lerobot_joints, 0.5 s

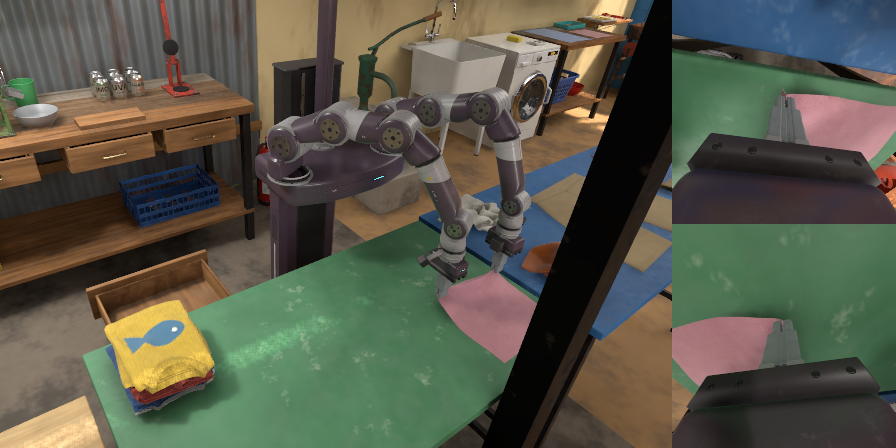R joints -28 61 11 73 0 35 -62, 490 37 848, -1 0 -100, -100 1 1, 2. L joints 11 66 -7 97 0 23 -101, 498 271 841, 1 0 -100, 100 -1 1, 2. Torso joints 759. Base. Camera 1102 -834 1709, -66 52 -55, 59 81 6
{"right_j1.pos": -27.6, "right_j2.pos": 61.1, "right_j3.pos": 11.2, "right_j4.pos": 72.7, "right_j5.pos": 0.5, "right_j6.pos": 35.4, "right_j7.pos": -62.3, "right_grip.pos": 2, "left_j1.pos": 10.6, "left_j2.pos": 66.0, "left_j3.pos": -7.1, "left_j4.pos": 97.0, "left_j5.pos": -0.3, "left_j6.pos": 23.4, "left_j7.pos": -100.9, "left_grip.pos": 2, "t1.pos": 758.8, "forward.pos": 0.0, "left.pos": 0.0, "turn_left.pos": 0.0}

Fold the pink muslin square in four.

{"right_j1.pos": -27.4, "right_j2.pos": 51.0, "right_j3.pos": 11.4, "right_j4.pos": 79.8, "right_j5.pos": 0.2, "right_j6.pos": 38.3, "right_j7.pos": -67.4, "right_grip.pos": 0, "left_j1.pos": 10.4, "left_j2.pos": 53.6, "left_j3.pos": -6.2, "left_j4.pos": 108.4, "left_j5.pos": 0.2, "left_j6.pos": 23.4, "left_j7.pos": -96.2, "left_grip.pos": 0, "t1.pos": 758.8, "forward.pos": 0.2, "left.pos": 0.3, "turn_left.pos": 0.0}
